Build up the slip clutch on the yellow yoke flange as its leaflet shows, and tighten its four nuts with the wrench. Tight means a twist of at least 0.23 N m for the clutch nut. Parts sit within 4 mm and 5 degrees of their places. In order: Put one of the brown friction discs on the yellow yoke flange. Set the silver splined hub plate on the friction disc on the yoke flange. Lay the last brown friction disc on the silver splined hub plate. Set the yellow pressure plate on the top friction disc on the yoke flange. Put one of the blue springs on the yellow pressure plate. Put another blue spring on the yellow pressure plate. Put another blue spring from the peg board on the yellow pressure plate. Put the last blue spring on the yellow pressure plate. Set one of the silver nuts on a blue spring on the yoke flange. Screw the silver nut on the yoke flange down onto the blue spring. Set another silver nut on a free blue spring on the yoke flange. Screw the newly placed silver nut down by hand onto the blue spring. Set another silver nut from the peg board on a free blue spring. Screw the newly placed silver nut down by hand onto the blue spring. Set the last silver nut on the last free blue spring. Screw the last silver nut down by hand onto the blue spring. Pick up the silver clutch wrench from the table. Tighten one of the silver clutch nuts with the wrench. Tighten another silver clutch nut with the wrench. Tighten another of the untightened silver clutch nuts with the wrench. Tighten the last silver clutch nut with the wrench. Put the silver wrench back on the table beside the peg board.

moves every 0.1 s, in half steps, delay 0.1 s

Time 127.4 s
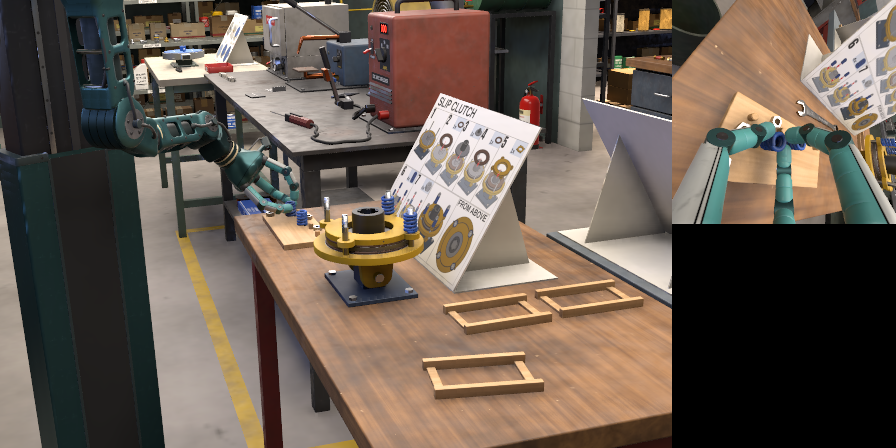C517 R473617685580557482510459409017t500479652i509505647m483510652e402562621

R521426474500506500500
R538418454500510500500
R550426433501510502500
R556440421501510502500
R561450415500510500500
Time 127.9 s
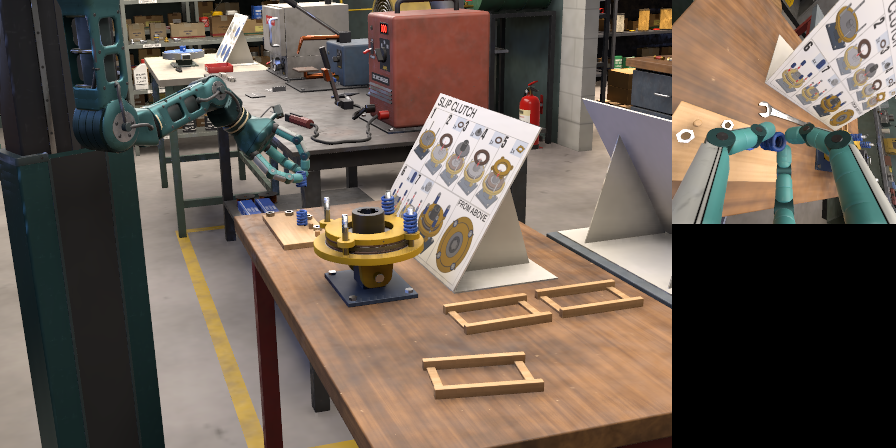C517 R482598673578559478505460408017t500479652i509505647m483510652e400562616

R559458411499510498500
R555462407499510498500
R551466405498512501500
R548470400498512501500t500508497m508494496
R544472398499510498500m508494496
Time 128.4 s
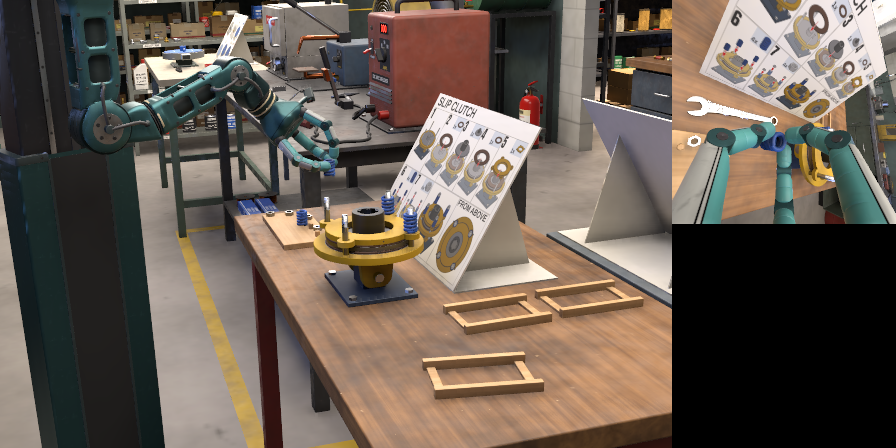C517 R496587648575559471496460408017t500479652i509505647m483510652e397562615

R537476395499510498500m508494496
R531480394500512500500m508494496
R524480392499512498500m508493496
R518484390499512498500m508493496
R511488387497512500500m508493496
